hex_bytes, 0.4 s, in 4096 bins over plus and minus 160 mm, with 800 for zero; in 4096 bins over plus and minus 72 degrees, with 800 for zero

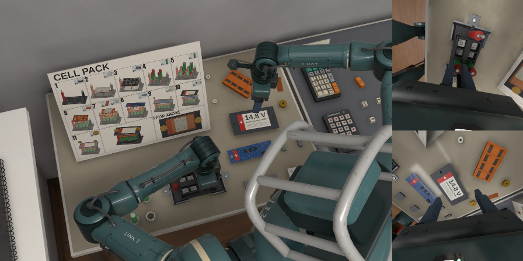R 199 1227 714, 0 100 0, 7 0 100, 78. L 37 1278 468, -1 100 0, -27 -1 96, 17. Base. Camera 2144, 1 90 44, 100 -2 0

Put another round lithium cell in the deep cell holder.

8008008008008008004A780080180080C7FC800B4E800800800
